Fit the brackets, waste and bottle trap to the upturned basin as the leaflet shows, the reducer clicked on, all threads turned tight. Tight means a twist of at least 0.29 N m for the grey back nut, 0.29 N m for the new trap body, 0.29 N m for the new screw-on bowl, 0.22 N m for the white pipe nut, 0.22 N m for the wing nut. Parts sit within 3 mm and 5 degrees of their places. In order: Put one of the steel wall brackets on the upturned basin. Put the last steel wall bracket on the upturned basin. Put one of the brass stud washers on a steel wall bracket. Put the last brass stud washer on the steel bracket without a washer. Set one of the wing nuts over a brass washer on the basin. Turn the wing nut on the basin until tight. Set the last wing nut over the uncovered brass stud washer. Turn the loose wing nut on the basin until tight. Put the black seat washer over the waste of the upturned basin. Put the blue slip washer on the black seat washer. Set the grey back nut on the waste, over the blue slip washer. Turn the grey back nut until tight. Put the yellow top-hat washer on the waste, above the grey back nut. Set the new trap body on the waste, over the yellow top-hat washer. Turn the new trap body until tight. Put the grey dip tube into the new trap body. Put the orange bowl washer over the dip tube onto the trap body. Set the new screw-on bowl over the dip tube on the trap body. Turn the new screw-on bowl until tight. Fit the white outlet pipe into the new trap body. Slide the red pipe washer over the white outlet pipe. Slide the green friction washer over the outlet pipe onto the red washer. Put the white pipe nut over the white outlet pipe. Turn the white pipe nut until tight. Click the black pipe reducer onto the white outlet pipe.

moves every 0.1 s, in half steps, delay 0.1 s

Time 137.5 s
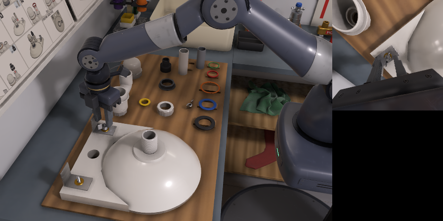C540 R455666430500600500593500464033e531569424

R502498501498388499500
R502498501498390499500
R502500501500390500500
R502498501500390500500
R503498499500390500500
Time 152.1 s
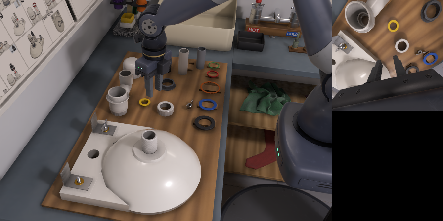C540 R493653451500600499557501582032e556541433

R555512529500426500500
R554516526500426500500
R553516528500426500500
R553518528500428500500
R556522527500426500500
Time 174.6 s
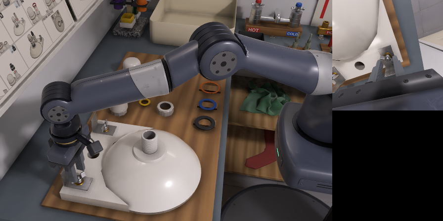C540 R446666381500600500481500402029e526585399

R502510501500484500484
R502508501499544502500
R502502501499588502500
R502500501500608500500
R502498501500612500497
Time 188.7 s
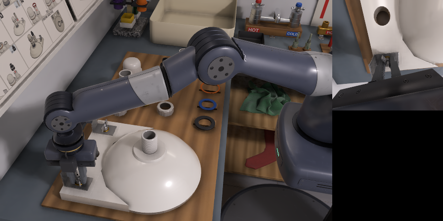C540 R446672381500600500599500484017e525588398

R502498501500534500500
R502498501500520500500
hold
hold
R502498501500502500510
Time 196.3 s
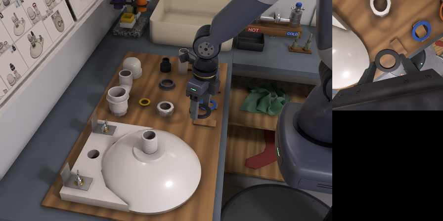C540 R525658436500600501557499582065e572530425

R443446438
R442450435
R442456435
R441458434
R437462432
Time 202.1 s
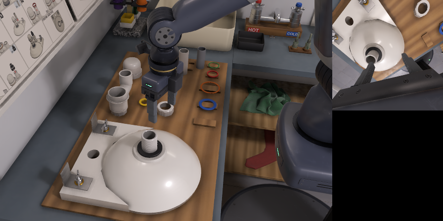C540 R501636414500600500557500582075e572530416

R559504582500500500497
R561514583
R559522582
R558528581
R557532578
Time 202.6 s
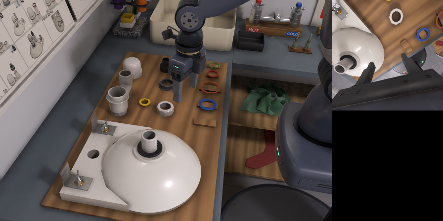C540 R517641436499600499557501582072e580527424

R557536578
R554540574
R553546574
R550550570
R548558566
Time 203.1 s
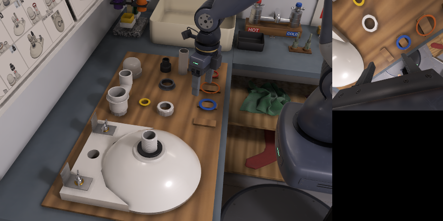C540 R530651455499600499557501582072e580527431

R542564560
R533566547
R523564532
R512552516
R504538505
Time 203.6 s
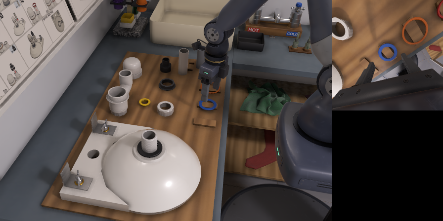C540 R539670469500600500557501582072e570536446

R501518498
hold
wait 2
R500500500
R500502500
R496512502
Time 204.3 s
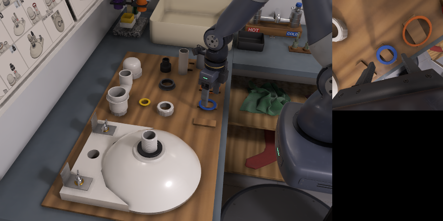C540 R539672468500600500557500582072e569537447

R494524503
R494528503
R497526501
R500518500
hold
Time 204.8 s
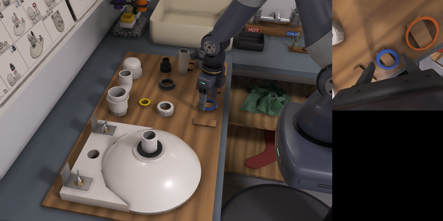C540 R537679469500600500557500582072e564542451

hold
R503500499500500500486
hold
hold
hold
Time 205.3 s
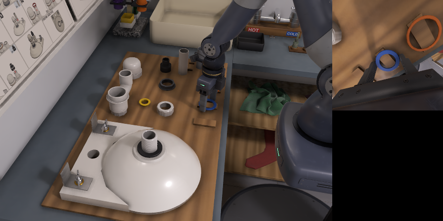C540 R537679469500600500557500582061e563542451

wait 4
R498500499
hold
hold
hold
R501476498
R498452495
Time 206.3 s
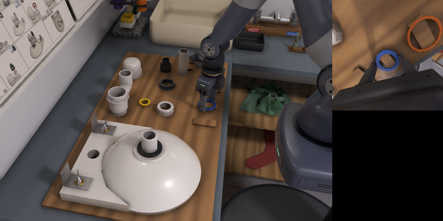C540 R537678469500600500557500582061e565541450

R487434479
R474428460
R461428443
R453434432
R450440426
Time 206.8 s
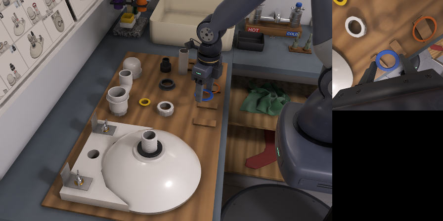C540 R530661459500600500557500582061e572532439

R449448423
R446454421
R444456420
R444458420
R443462417
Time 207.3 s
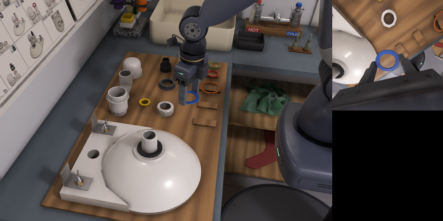C540 R514646434500600500557500582061e575529424

R443466417
R443468417
R442470416
R443476417
R444482420
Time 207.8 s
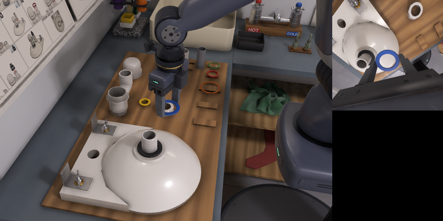C540 R499638411500600500557500582061e569531415

R449490427
R463500444
R475510463
R488520481
R498526496
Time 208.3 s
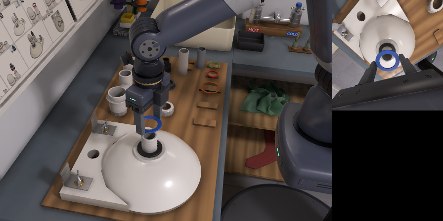C540 R490639397500600500557500582061e561536409

R502516501
hold
hold
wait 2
R502500504
hold
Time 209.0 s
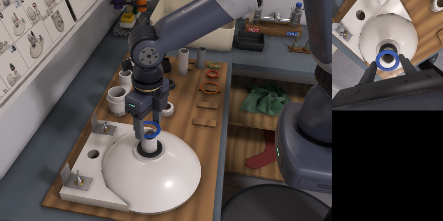C540 R490642397500600500557500582061e560537409

hold
hold
R503508502
R504518500
R504518500
R503514502
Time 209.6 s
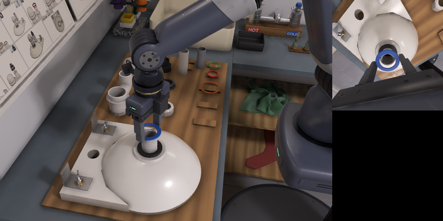C540 R490645397500600500557500582061e559537409

R502510501
R502510501
R502506501
hold
hold
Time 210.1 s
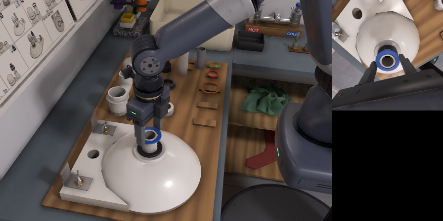C540 R490647398500600500557500582061e558538409

R502512501
R502524501
R502530501
R502530501
R502530501
R502524501
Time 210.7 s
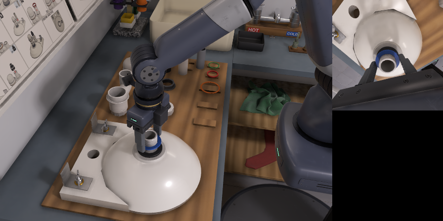C540 R490653397500600500557500582061e555541408

R502514501
hold
hold
R502498501500500500510
R502498501500500500509
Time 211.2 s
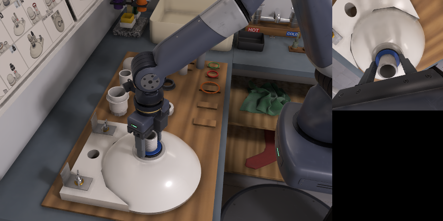C540 R490657397500600500557500582062e553542408

hold
hold
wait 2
R502476501
R502452504
R503436511
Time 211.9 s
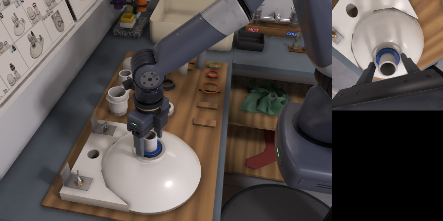C540 R490654397500600500557500582070e554541408

R506434522
R510440547500494500500
R512454571500490500500
R516470590500488500500
R517484599500486500500
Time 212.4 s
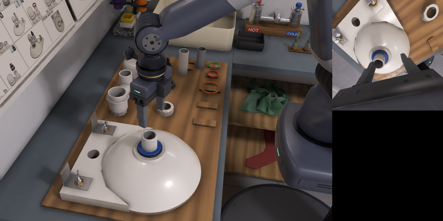C540 R492638412500600500551500586070e564534415

R517494604501484498500
R516502601501484498497
R518510602500484500500
R517516604500484500500
R518520602502486501500
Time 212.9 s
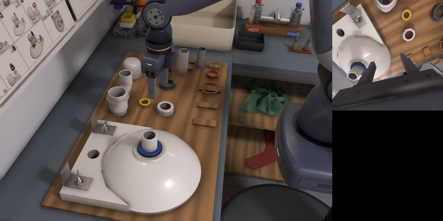C540 R496639437500600499539501592067e566533424

R516522601502486501500
R517524599500486500500
R515528598501486498500
R515532598503486499500
R517536595502486501500
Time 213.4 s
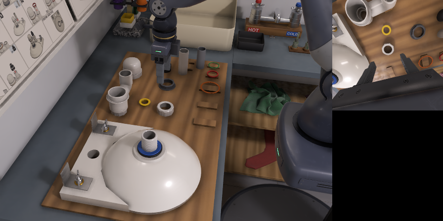C540 R500647468500600500525500597067e562539440

R517538592500486500500
R515544591500486500500
R514552589502486501500
R514558581502488501500
R510560563500492500500
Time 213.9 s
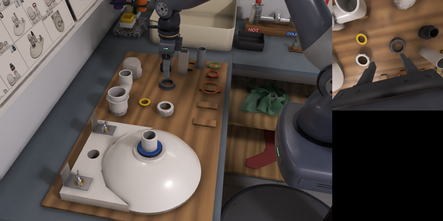C540 R503659490500600499513501599067e558546452

R508560543
R505552524
R503538506502500501500
R501518498
hold
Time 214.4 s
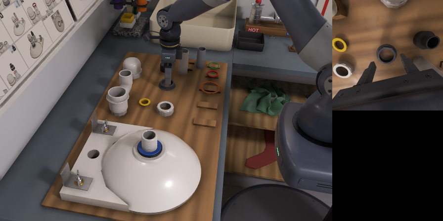C540 R504673499500600499511501599067e554556461

hold
R503498499
hold
hold
R501498498
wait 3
R497512498
R492526498
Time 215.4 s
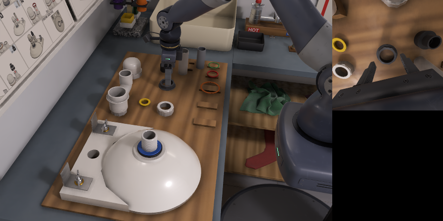C540 R504673498500600500511500599067e554556461

R494530499
R500526500
R500516500
R502508501
hold
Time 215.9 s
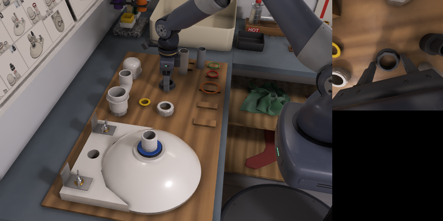C540 R503680498500600500511500599067e551561462

hold
R501498498500500500480
hold
hold
hold
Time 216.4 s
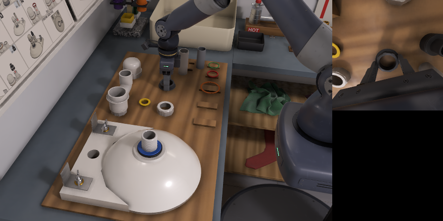C540 R503680498500600499511500599054e551561463

hold
R503498499500500500492
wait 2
R500498500
R501496498
R501480489502494501500
R501460478502486501500
R501444454500466500500
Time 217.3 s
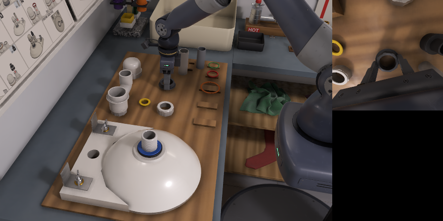C540 R503676496500600500506500600053e552558460

R501436434498446499500
R501438420498434499500
R501444418500430500500
R501448418500428500500
R502450416498426499500
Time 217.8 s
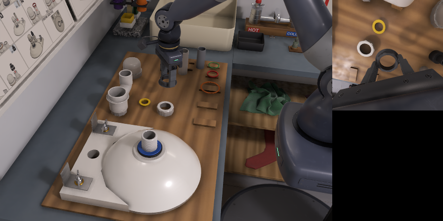C540 R503662478500600500454500589053e557546449

R502454416498428499500
R499456417500430500500
R499456417500428500500
R501458418498428499500
R501462418498428499500
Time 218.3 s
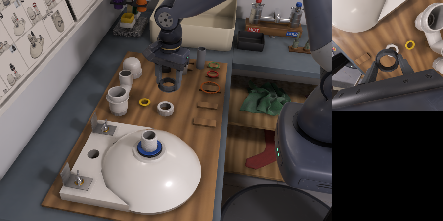C540 R503649455500600500408500540053e563536435

R499464417499428502500
R501466418500428500500
R500466419498428499500
R500470419498430499500
R500472419500430500500
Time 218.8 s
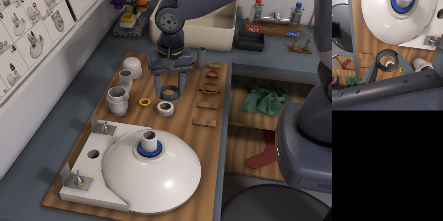C540 R503640432500600500404500472053e570531424

R501474418500428500500
R501476418497428501500
R501484420497430501500
R500492427498438499500
R500504443500460500500
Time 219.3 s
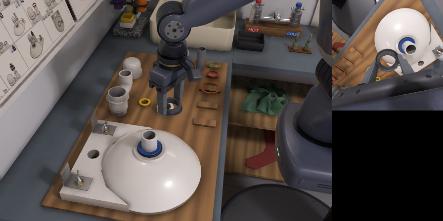C540 R503635410500600500442500419053e574529415

R499516461500480500500
R502526480
R501528494
R500518500
hold
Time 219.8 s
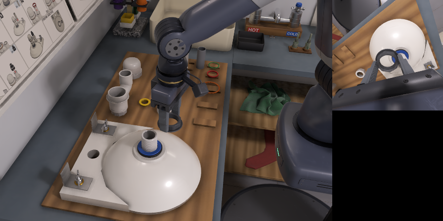C540 R503640402500600500454500411053e571530411

hold
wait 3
R502498504
hold
R501500503
hold
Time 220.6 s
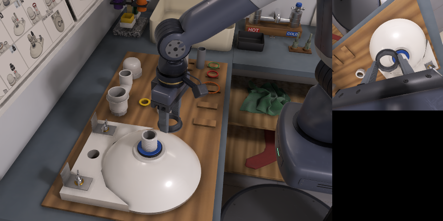C540 R503640402500600500453500412053e570531411

hold
R482498495
R463498488
R452498484
R452500484
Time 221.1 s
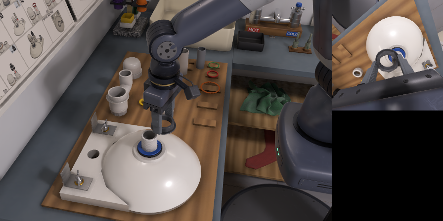C540 R496640400501600500453501412053e565533410

R461508487499500502500
R474516492
R490516497
R500514500
R502514501
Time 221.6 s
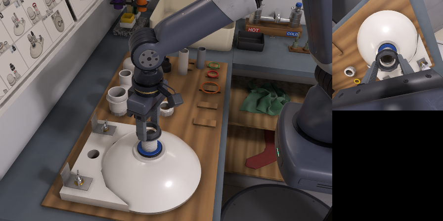C540 R490644398500600500453500412053e559537409

R502512501
hold
hold
hold
R502512501
R502526501
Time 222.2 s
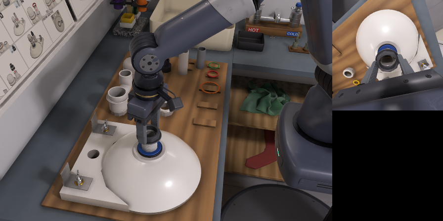C540 R490646398500600500453500412053e558538409

R502530501
R502524501
R503518502
R502512501
R502506501
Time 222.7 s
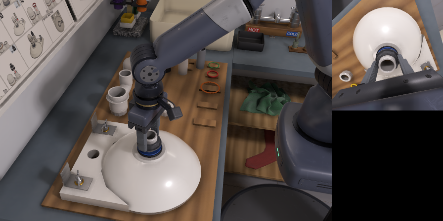C540 R490653398500600500453500412053e555540408

hold
hold
R502500501500546500500
R502500501500592500500
R502500501500610500500
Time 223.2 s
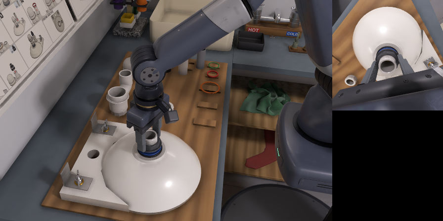C540 R490653398500600500435500424053e555541408

R500500500500612500500
R500498500500610500500
R500498500499612502500
R500498500499610502500
R500498500500610500500
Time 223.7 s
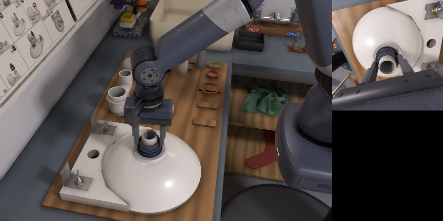C540 R490653398500600500404500529053e555541408

R500498500499610502500
R500498500499612502500
R500498500499612502500
R499498502499612502500
R499498502500612500500
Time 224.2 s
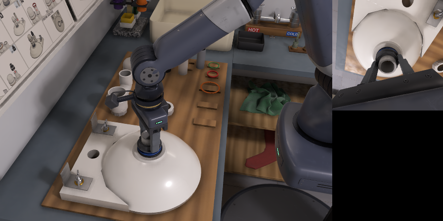C540 R490653398500600500467500594053e555541408

R499498502502610501500
R499498502501612503500
R499498502502612501500
R499498502502612501500
R499498502502612501500
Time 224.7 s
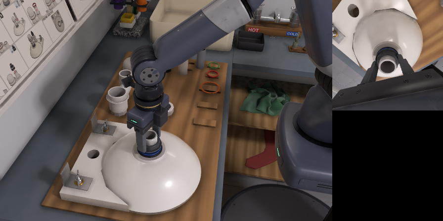C540 R490653397500600500572500569053e555541408

R499498502500612500500
R499498502500612500500
R499498502502610501500
R499498502500612500500
R499498502500610500500
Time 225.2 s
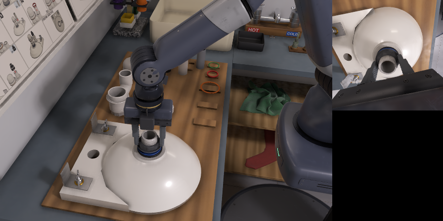C540 R490654397500600500596500472053e555541408

R501498503500612500500
R501498503499612502500
R501500503500604500500
R501498503500566500500
hold
